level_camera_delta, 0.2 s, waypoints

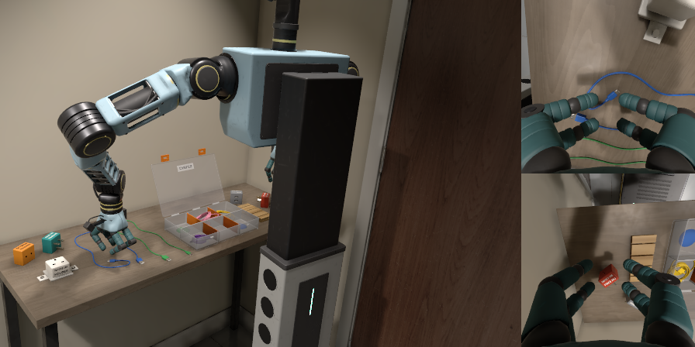R 118 568 1602, 0 100 0, -74 0 -67, 40, tips 19 -28 131, 19 28 131, -19 28 131, -19 -28 131. L -375 670 1143, 0 100 1, -86 0 51, 22, tips 19 19 109, 19 -19 109, -19 -19 109, -19 19 109. Base. Camera 1465, 3 33 95, 100 -8 0

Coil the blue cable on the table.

R500500500500500500501t500500500i500500500m500500500r500500500 L500500500500521500501t500500500i500500500m500500500r500501500 B500500500
